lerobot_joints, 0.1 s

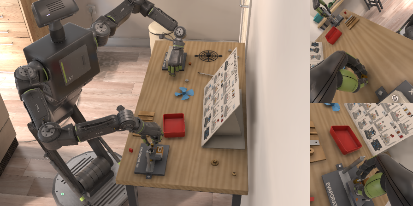R joints 74 26 -73 80 86 -61 -19, 551 -25 950, 0 0 -100, 38 92 0, 20, tips 15 29 125, 24 65 125, 6 64 125, -10 40 66, -21 39 60. L joints 64 101 -90 95 135 -62 -97, 285 485 890, 0 0 -100, -34 94 0, 3, tips 16 -38 125, 23 -57 125, 7 -55 125, -10 -41 59, -22 -40 53. Torso joints 436. Base. Camera 1368 -888 2193, -51 56 -65, 78 62 -7
{"right_j1.pos": 73.8, "right_j2.pos": 26.2, "right_j3.pos": -73.2, "right_j4.pos": 79.9, "right_j5.pos": 85.6, "right_j6.pos": -61.2, "right_j7.pos": -19.2, "right_grip.pos": 21, "right_thumb_x.pos": 14.7, "right_thumb_y.pos": 29.4, "right_thumb_z.pos": 124.8, "right_index_x.pos": 24.0, "right_index_y.pos": 64.8, "right_index_z.pos": 125.4, "right_middle_x.pos": 6.3, "right_middle_y.pos": 64.4, "right_middle_z.pos": 125.3, "right_ring_x.pos": -9.7, "right_ring_y.pos": 40.2, "right_ring_z.pos": 65.8, "right_little_x.pos": -21.1, "right_little_y.pos": 39.5, "right_little_z.pos": 59.5, "left_j1.pos": 63.8, "left_j2.pos": 101.3, "left_j3.pos": -89.8, "left_j4.pos": 94.8, "left_j5.pos": 134.9, "left_j6.pos": -62.0, "left_j7.pos": -97.0, "left_grip.pos": 3, "left_thumb_x.pos": 15.9, "left_thumb_y.pos": -37.8, "left_thumb_z.pos": 124.7, "left_index_x.pos": 23.4, "left_index_y.pos": -56.8, "left_index_z.pos": 125.3, "left_middle_x.pos": 6.5, "left_middle_y.pos": -54.9, "left_middle_z.pos": 125.4, "left_ring_x.pos": -9.7, "left_ring_y.pos": -40.7, "left_ring_z.pos": 58.8, "left_little_x.pos": -21.6, "left_little_y.pos": -40.2, "left_little_z.pos": 53.0, "t1.pos": 435.9, "forward.pos": 0.0, "left.pos": 0.0, "turn_left.pos": 0.0}

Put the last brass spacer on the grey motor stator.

{"right_j1.pos": 76.2, "right_j2.pos": 29.2, "right_j3.pos": -71.4, "right_j4.pos": 84.5, "right_j5.pos": 87.2, "right_j6.pos": -64.7, "right_j7.pos": -17.3, "right_grip.pos": 21, "right_thumb_x.pos": 14.7, "right_thumb_y.pos": 29.6, "right_thumb_z.pos": 124.8, "right_index_x.pos": 24.0, "right_index_y.pos": 65.7, "right_index_z.pos": 125.5, "right_middle_x.pos": 6.3, "right_middle_y.pos": 64.8, "right_middle_z.pos": 125.3, "right_ring_x.pos": -9.7, "right_ring_y.pos": 40.5, "right_ring_z.pos": 65.9, "right_little_x.pos": -20.8, "right_little_y.pos": 39.5, "right_little_z.pos": 59.7, "left_j1.pos": 64.2, "left_j2.pos": 102.9, "left_j3.pos": -86.1, "left_j4.pos": 100.8, "left_j5.pos": 132.3, "left_j6.pos": -60.8, "left_j7.pos": -88.6, "left_grip.pos": 0, "left_thumb_x.pos": 16.0, "left_thumb_y.pos": -45.9, "left_thumb_z.pos": 122.1, "left_index_x.pos": 22.8, "left_index_y.pos": -52.9, "left_index_z.pos": 123.8, "left_middle_x.pos": 6.3, "left_middle_y.pos": -51.5, "left_middle_z.pos": 123.8, "left_ring_x.pos": -9.7, "left_ring_y.pos": -41.6, "left_ring_z.pos": 57.8, "left_little_x.pos": -21.4, "left_little_y.pos": -40.7, "left_little_z.pos": 52.5, "t1.pos": 436.0, "forward.pos": 0.2, "left.pos": -0.1, "turn_left.pos": 0.0}
